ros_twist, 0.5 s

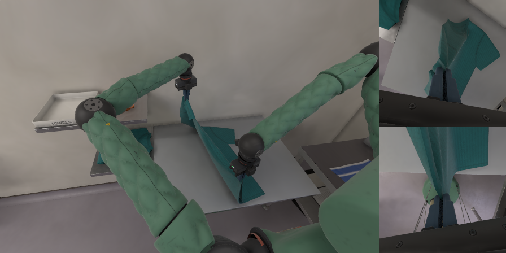R 408 59 301, 1 -4 -100, 32 -95 4, 4. L 877 251 410, 2 -4 -100, 33 -94 4, 4. Base. Camera 22 332 966, 73 -9 -67, -11 -99 2

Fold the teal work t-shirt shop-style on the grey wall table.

right_twist: {linear: {x: -0.015, y: -0.097, z: 0.147}, angular: {x: -0.06, y: -0.03, z: 0.32}}
right_gripper: {position: 0.003}
left_twist: {linear: {x: -0.077, y: 0.021, z: 0.153}, angular: {x: -0.06, y: -0.03, z: 0.32}}
left_gripper: {position: 0.000}
cmd_vel: {linear: {x: 0.000, y: 0.000}, angular: {z: 0.000}}
